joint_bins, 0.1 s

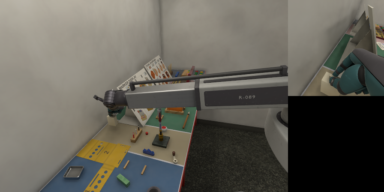R joints 0 82 269 -43 -64 114, 894 -114 918, 46 -1 -89, -3 -100 0, 0, tips 17 46 122, 16 62 122, 6 37 82, -8 28 66, -17 30 58. Torso joints 691. Base. Camera 397 574 1413, 33 -84 -43, -94 -32 -9

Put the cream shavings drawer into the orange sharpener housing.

130 132 105 135 135 111 0 128 128 128 128 128 128 128 128 128 128 128 128 128 128 128 128 128 128 128
